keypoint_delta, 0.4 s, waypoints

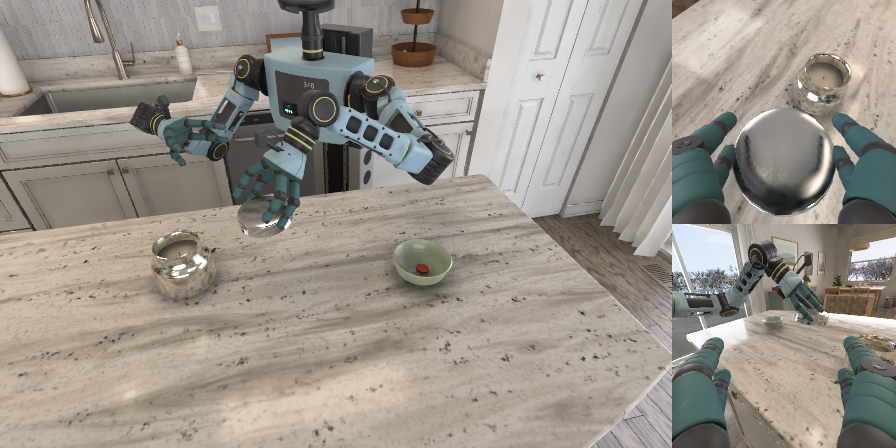R -337 411 883, 81 7 -58, -59 5 -81, 112, tips 19 -66 131, 19 66 131, -19 66 131, -19 -66 131. L -158 429 633, -54 72 -44, -65 -2 76, 92, tips 19 54 131, 19 -54 131, -19 -56 131, -19 57 131. Camera 592, -1 60 80, 100 2 0

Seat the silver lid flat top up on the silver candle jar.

R500500500499500501499500500 L414508497487484502475479492t500500500i500499500m500546497r500454497
